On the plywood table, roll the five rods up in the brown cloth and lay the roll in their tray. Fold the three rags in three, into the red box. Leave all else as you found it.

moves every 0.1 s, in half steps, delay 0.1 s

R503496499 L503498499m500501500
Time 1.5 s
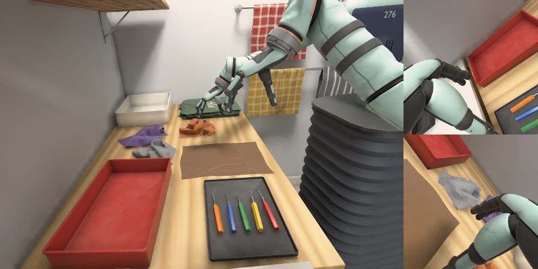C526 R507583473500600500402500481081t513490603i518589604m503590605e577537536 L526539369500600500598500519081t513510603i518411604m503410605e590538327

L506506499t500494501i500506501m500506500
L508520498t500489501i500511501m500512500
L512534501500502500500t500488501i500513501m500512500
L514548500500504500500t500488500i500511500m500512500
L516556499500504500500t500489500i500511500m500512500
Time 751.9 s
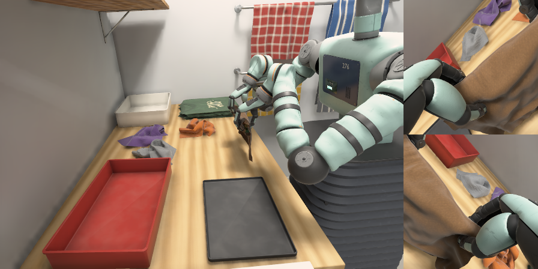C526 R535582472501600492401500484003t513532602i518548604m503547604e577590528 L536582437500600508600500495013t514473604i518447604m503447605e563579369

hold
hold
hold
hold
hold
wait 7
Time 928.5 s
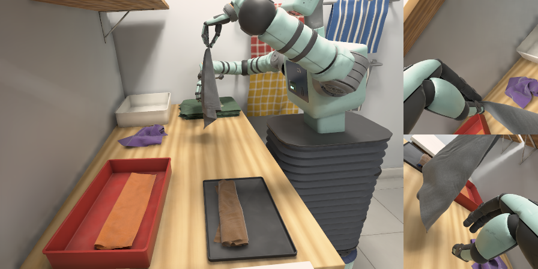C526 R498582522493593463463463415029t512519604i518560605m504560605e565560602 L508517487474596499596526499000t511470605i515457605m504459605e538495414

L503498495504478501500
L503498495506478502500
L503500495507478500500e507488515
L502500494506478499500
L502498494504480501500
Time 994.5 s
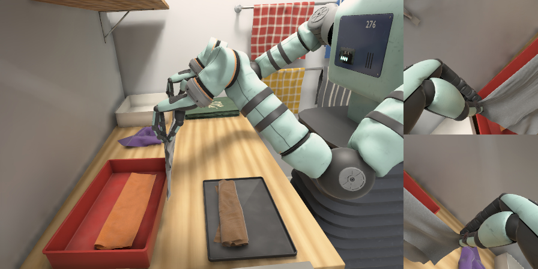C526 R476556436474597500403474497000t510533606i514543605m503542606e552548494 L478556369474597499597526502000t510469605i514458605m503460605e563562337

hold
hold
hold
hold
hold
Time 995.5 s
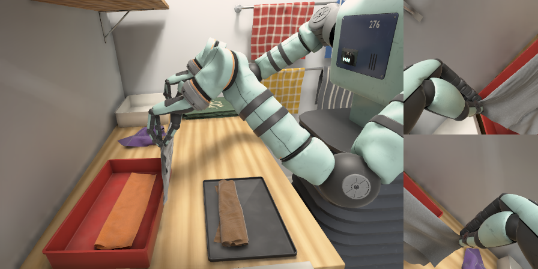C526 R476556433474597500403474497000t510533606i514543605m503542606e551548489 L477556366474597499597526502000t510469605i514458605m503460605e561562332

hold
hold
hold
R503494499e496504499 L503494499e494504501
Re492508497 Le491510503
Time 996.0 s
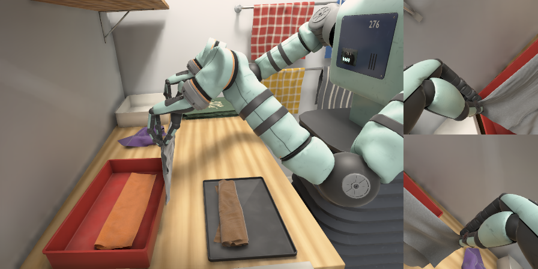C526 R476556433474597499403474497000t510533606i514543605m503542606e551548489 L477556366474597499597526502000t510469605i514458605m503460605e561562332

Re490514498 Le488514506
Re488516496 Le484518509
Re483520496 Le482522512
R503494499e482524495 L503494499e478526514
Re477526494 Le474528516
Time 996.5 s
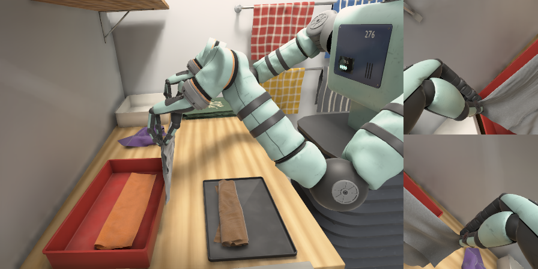C526 R476556433474597499403474497000t510533606i514543605m503542606e548552489 L477556366474597499597526502000t510469605i514458605m503460605e558566334

Re476528493 Le473528518
Re474528492 Le472528519
Re472528491 Le471528524
Re472528491 Le470528526
Re471528490 Le470526526
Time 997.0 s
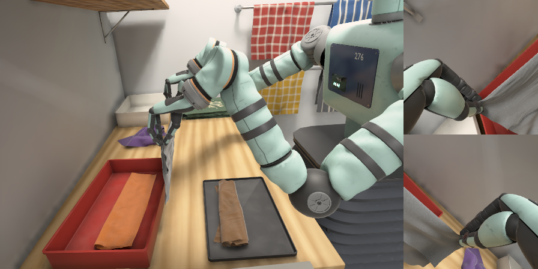C526 R476556433474597499403474497000t510533606i514543605m503542606e542560487 L477556366474597499597526502000t510469605i514458605m503460605e551575340

Re471526490 Le469526527
Re469526488 Le468524529
Re471524490 Le471522528
Re475518490 L503496499e476518525
R503498499e480514494 L503498499e481514521
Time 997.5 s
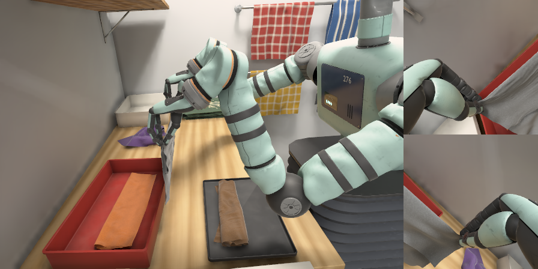C526 R476556433474597499403474497000t510533606i514543605m503542606e534568485 L477556366474597499597526502000t510469605i514458605m503460605e543582348

Re483512496 Le484512516
Le489508509
L503498499
hold
hold
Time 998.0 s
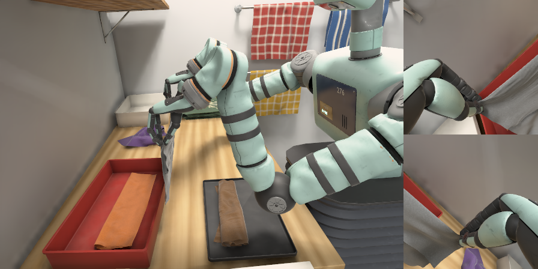C526 R475556433474597499404474497000t510533606i514543605m503542606e530570484 L477556366474597499597526502000t510469605i514458605m503460605e540585353

hold
hold
hold
L501498498
hold
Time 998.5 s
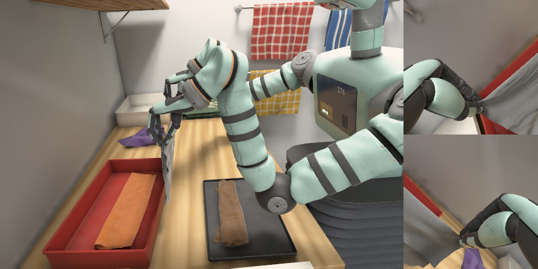C526 R475556433474597499404474497000t510533606i514543605m503542606e530570484 L477556366474597499597526502000t510469605i514458605m503460605e540585353

hold
hold
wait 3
Le493502485
Le485496448
Le480484413
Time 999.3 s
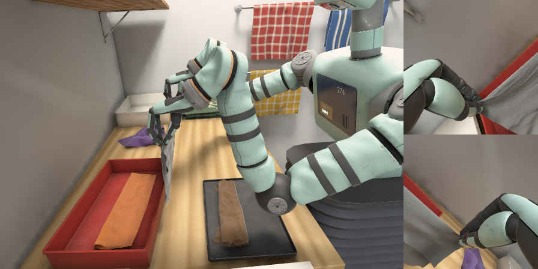C526 R476556433474597499403474497000t510533606i514543605m503542606e530570484 L477556366474597499597526502000t510469605i514458605m503460605e539585352

R502496497 Le481470394
L504496498e483456388
Le485440385
L504496501e490426388
Le495414399
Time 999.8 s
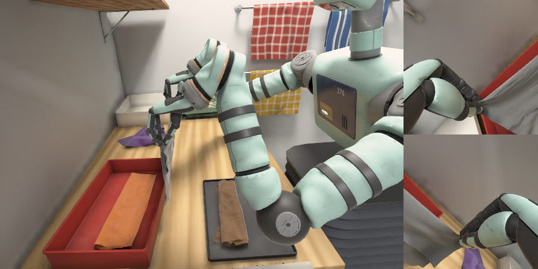C526 R475556433474597499404474497000t510533606i514543605m503542606e530571483 L477556366474596498596526502000t510469605i514458605m503460605e534576325

Le499404410
Le505400423
L503496499e509398441
Le510418461
L504494498
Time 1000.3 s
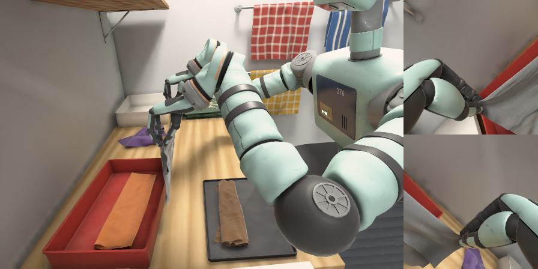C526 R475556433474597500404474497000t510533606i514543605m503542606e530571483 L477556366474596498596526502000t510469605i514458605m503460605e534549303

hold
hold
L502498501
hold
Re499482519
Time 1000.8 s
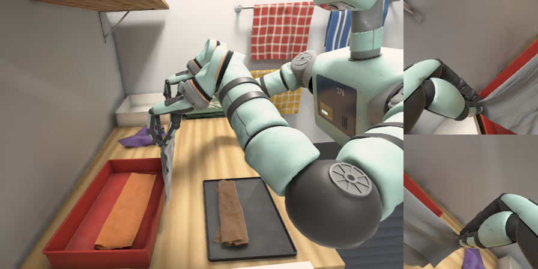C526 R475556433474597500403474497000t510533606i514543605m503542606e530571483 L477556366474597499597526502000t510469605i514458605m503460605e535544300

Re497452547
Re499432558
Re503424556
Re505422549
Re505426538
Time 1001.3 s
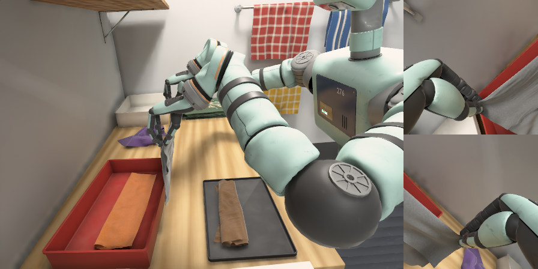C526 R475556433474596500404474498000t510533606i514543605m503542606e530557495 L477556366474597499597526502000t510469605i514458605m503460605e535544300

Re504454522
hold
hold
hold
L503496499
hold
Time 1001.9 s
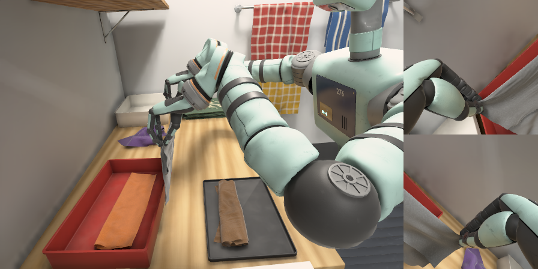C526 R475556433474597500403474497000t510533606i514543605m503542606e531546500 L477556366474597499597526502000t510469605i514458605m503460605e535544300

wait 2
R500496493 L497496493
R499496487500502500500 L493496485500502500500
R498496479500504500500 L489496480500504500500
R495496472500504500500 L485496475500504500500
R492494473500504500500 L484496474502504501500
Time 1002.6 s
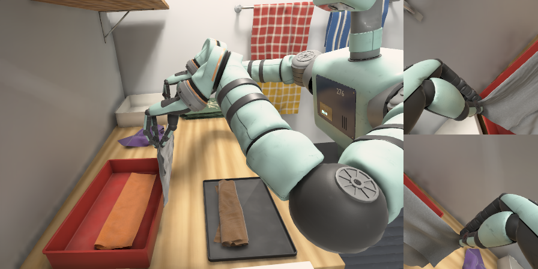C526 R475556430474597500403474499000t510533606i514543605m503542606e529546498 L475556363474597499597526501000t510469605i514458605m503460605e536545299

R493496475500506500500 L484496474502504501500
R492500477 L483500476500504500500
R489502478499504502500 L480502476499504502500
R486506478 L480506479
R484510481499500504500 L481510482501500503500
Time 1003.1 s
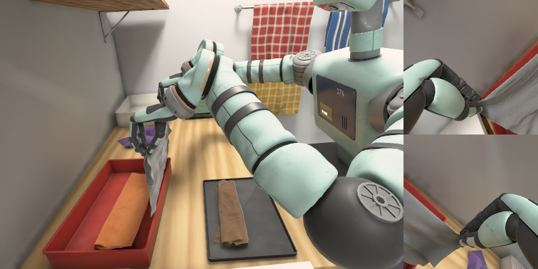C526 R471556423474597501403474503000t510533606i514543605m503542606e525545490 L469556356474597501597526497000t510469605i514458605m503460605e539547295

R481512485501500506500 L479512485501500506500
R480514486499500504500 L479512488
R481516489499500504500 L481516489499500504500
R482518490499500504500 L481518489501500506500
R481518492499500504500 L481518492
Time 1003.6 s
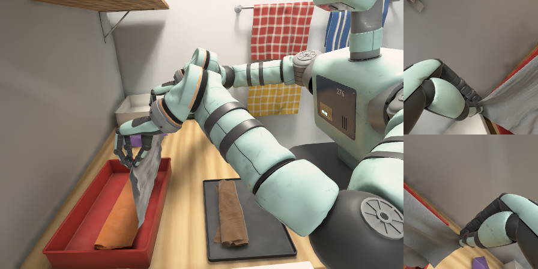C526 R465561418471596501404471504000t510533606i514543605m503542606e523549485 L463561352471596501596529497000t510469605i514458605m503460605e541551294

R483520493501500506500 L483520493499500504500
R483522496 L485522497
R487524498499500504500 L485524497499500504500
R487526501 L486524500
R489524502499500504500 L489524502501500503500
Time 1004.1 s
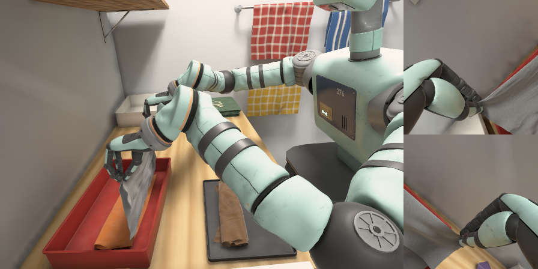C526 R460568416468595501405468504000t510533606i514543605m503542606e523553483 L457568350468595501595532496000t510469605i514458605m503460605e541555295

R492518502 L492520502501500503500
R494512501 L496512502501500503500
R500504500 L499504502
hold
hold
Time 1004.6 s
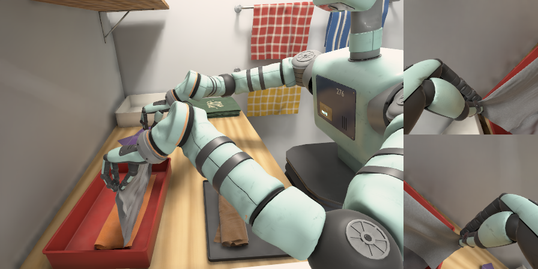C526 R457573417466594501406466504000t510533606i514543605m503542606e524556482 L454573350466594501594534497000t510469605i514458605m503460605e541559296

hold
R502498501
R496500502501500503500 L497500501499500502500
R491504503 L492504502499500504500
R484508501499500504500 L485508504501500506500
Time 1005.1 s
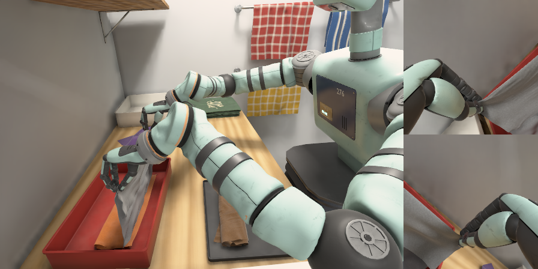C526 R457573417466594501406466504000t510533606i514543605m503542606e524556482 L454573350465594501594535496000t510469605i514458605m503460605e541559296

R480510501500500507500 L481510504501500506500
R479512502502500508500 L479512502501500506500
R479512502500500507500 L479512502500500507500
R481512504500500507500 L479512502500500507500
R481512504500498507500 L480512501500500507500
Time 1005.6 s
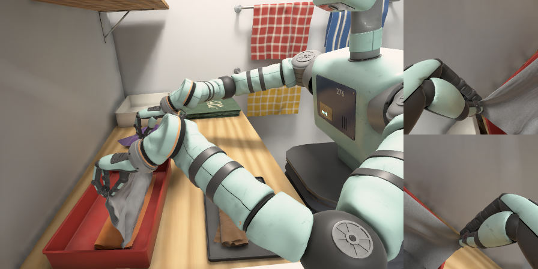C526 R450577417461592502408461504000t510533606i514543605m503542606e524557481 L448577350461592502592539497000t510469605i514458605m503460605e540562299

R479514502500498507500 L482512502500500507500
R482516502500500507500 L482512502500500507500
R482514502500500507500 L480514501500500507500
R482514502502500508500e500500490 L482516502500500507500
R482516502502500508500e498500489 L482516502500500507500
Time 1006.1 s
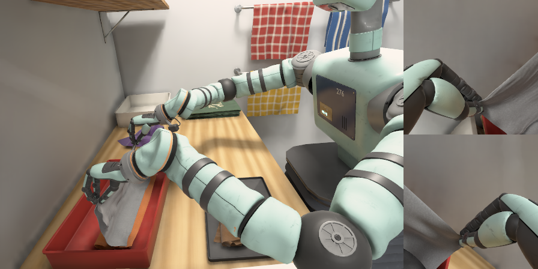C526 R444582417455589502411455503000t510533606i514543605m503542606e524560480 L441582350455589502589545497000t510469605i514458605m503460605e539565302

R482514502500500507500 L482516502502500508500
R482516502498500506500 L483516503500500507500
R482516502500500507500 L483514500500500507500
R483516503501500506500 L483516500501500506500
R484516501499500504500 L484518501501500506500
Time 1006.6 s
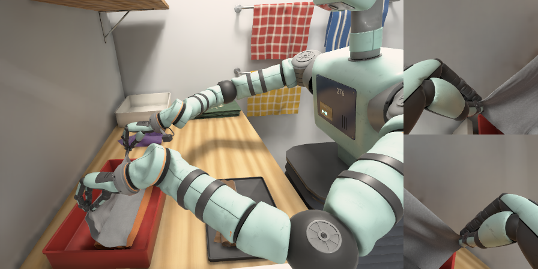C526 R438587417449586502414449503000t510533606i514543605m503542606e524561477 L435587351449586502586551497000t510469605i514458605m503460605e538568306

R484516501499500504500 L483516503501500506500
R483518503501500506500 L483516503499500504500
R484518501501500506500 L484516501499500504500
R486516500499500504500 L484518501501500506500
R489512502499500504500 L489514502499500504500
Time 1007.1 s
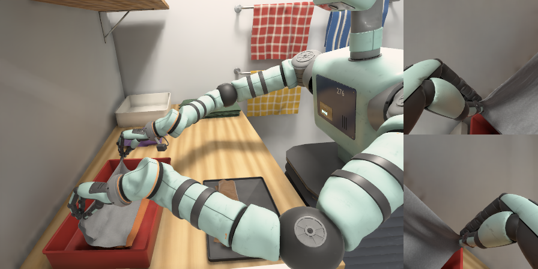C526 R432593418446584503416446503000t510533606i514543605m503542606e524563474 L430593351446584502584554497000t510469605i514458605m503460605e537570311

R493508503 L493506503
R497502501 L497500501
hold
L504496501
R503496502
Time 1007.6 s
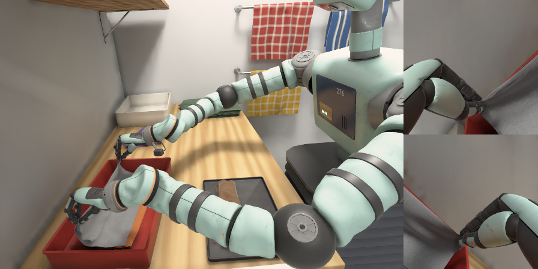C526 R430596418444583502417444503000t510533606i514543605m503542606e524564472 L427595351444583502583556496000t510469605i514458605m503460605e536571313

hold
hold
R507492500 L507494500
R514490500499500497500 L513490499501500498500e498490492
R519488501499500494500 L517486500501500496500
R523486502498500492500 L523486499500500493500
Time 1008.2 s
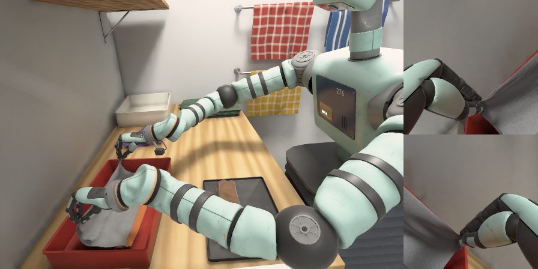C526 R431595418445583502417445503000t510533606i514543605m503542606e524564473 L428595351445583502583555497000t510469605i514458605m503460605e537571312

R526492501498500492500e499492509 L524492500500500490500
R524498500500500490500 L526496501500500490500
R524500500500500490500 L526500501500500490500
R524502500500500490500 L526504498500500490500
R524506500501500491500 L524506500498500492500
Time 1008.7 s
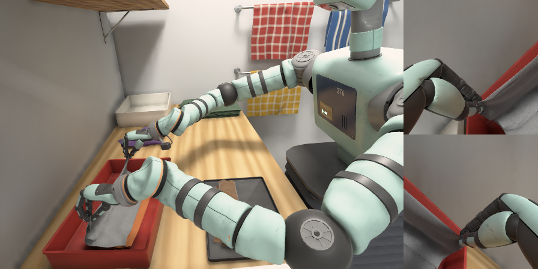C526 R437594418452588501412452503000t510533606i514543605m503542606e524563476 L435594351452588502588548497000t510469605i514458605m503460605e538569307

R524508500500500493500 L523506502498500492500
R522508500498500492500 L522508500500500490500
R520510499500500490500 L520510499500500490500
R520512499500500490500 L520512499500500490500
R520512499500500490500 L520514499500500490500
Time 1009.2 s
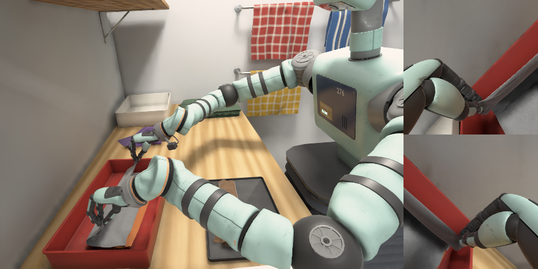C526 R443597417460592501408460503000t510533606i514543605m503542606e525565478 L441597351460592501592540497000t510469605i514458605m503460605e540570305

R519514501500500490500 L519514501500500490500
R517516500500500490500 L519514501500500490500
R517516500500500490500 L517514500500500493500
R517516500498500492500 L514516500500500493500
R514516500500500493500 L514518500498500492500
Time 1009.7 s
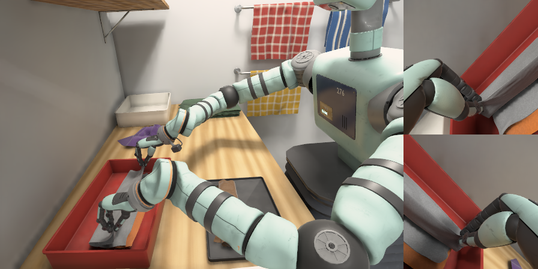C526 R448603417469595501405469504000t510533606i514543605m503542606e526566478 L446602350468595501595532497000t510469605i514458605m503460605e541571303

R512518501500500493500 L514518500498500492500
R512518501500500493500 L512518501500500493500
R512518501500500493500e499500497 L512516501500500493500
R510514500499500494500 L510512500502500494500
R507506500 L507508500501500496500
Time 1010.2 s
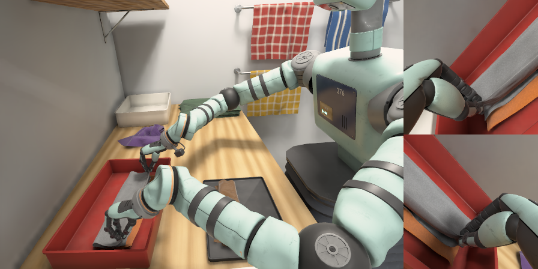C526 R451609417476597501403476504000t510533606i514543605m503542606e527568478 L449609350475597501597525496000t510469605i514458605m503460605e542572304

R504500501499500497500
R503498502
hold
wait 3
R504496501 L504496501
R507496500t504517494i502490496m501497497 L506496502t504485495i502508497m501502498
